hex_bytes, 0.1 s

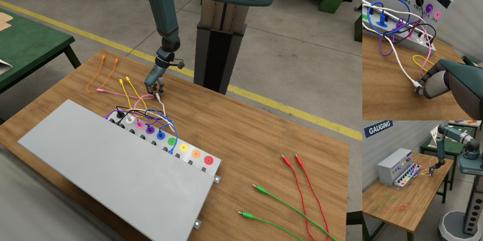R -117 612 550, 8 98 -15, -86 -1 -51, 1, tips 17 35 125, 16 59 126, 6 43 71. Camera 1447, -1 83 55, 100 1 0

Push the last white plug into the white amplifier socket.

8097FA80280B787749FFF800800800800800800800800800
